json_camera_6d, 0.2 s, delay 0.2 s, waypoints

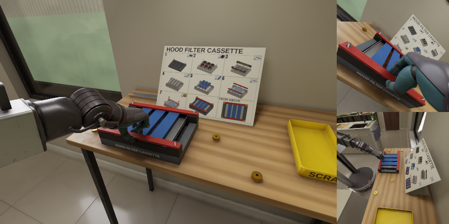R -106 72 591, 14 76 63, 38 -63 68, 19, tips 15 29 122, 24 62 123, 6 63 122, -8 30 72, -17 31 64. Base. Camera 425, -6 -86 -50
{"arm": {"position": [-0.106, 0.072, 0.591], "rotation": [-0.915, -0.148, 0.376, 0.380, -0.632, 0.676], "gripper": 0.019, "thumb": [0.015, 0.029, 0.122], "index": [0.024, 0.062, 0.123], "middle": [0.006, 0.063, 0.122], "ring": [-0.008, 0.030, 0.072], "little": [-0.017, 0.031, 0.064]}, "base": [0.000, 0.000, 0.000]}

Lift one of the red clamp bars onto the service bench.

{"arm": {"position": [-0.107, 0.067, 0.588], "rotation": [-0.913, -0.149, 0.380, 0.384, -0.630, 0.675], "gripper": 0.002, "thumb": [0.016, 0.046, 0.117], "index": [0.023, 0.054, 0.121], "middle": [0.006, 0.056, 0.120], "ring": [-0.008, 0.029, 0.066], "little": [-0.016, 0.031, 0.060]}, "base": [0.000, 0.000, 0.000]}
